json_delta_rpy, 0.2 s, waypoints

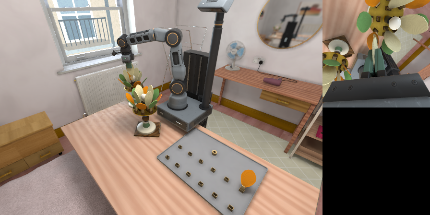R 225 -343 1196, -18 -11 -98, -74 -64 21, 2. Base. Camera 859 657 1573, -58 -61 -54, -72 70 -1

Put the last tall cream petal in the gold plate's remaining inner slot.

{"arm": {"position": {"x": -14.1, "y": -32.3, "z": -29.0}, "rotation": {"roll": -0.3, "pitch": -0.9, "yaw": -7.0}, "grip": 0.03}}
